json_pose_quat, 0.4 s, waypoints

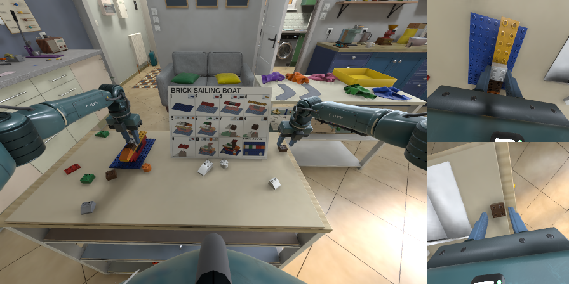R 635 -322 56, 22 2 -98, 1 -100 -1, 45. L 621 344 84, 0 0 -100, -6 -100 0, 30. Base. Head 0 40. Camera 112 -1 503, 77 0 -64, 0 -100 0
{"right": {"position": [0.635, -0.322, 0.056], "rotation": [0.007, -0.994, -0.003, -0.110], "gripper": 0.045}, "left": {"position": [0.621, 0.344, 0.084], "rotation": [0.001, 1.000, -0.029, 0.001], "gripper": 0.030}, "base": [0.000, 0.000, 0.000], "head": [0.000, 0.700]}

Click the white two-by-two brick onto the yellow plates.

{"right": {"position": [0.636, -0.322, 0.033], "rotation": [0.005, -0.994, -0.006, -0.107]}, "left": {"rotation": [0.002, 1.000, -0.030, 0.000], "gripper": 0.000}, "head": [-0.013, 0.709]}
